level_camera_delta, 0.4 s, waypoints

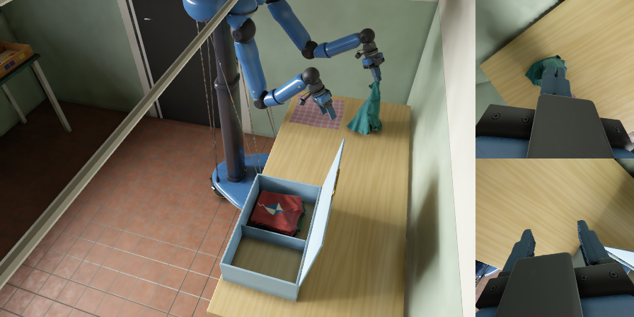R 358 1102 1390, 42 90 -9, 36 -26 -89, 66. L 646 1079 1629, 32 89 -32, -87 15 -46, 2. Base. Camera 1469, -5 70 71, 100 7 0

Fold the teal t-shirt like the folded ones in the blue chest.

R493504523510499492500 L493440493491495494498 B500500500
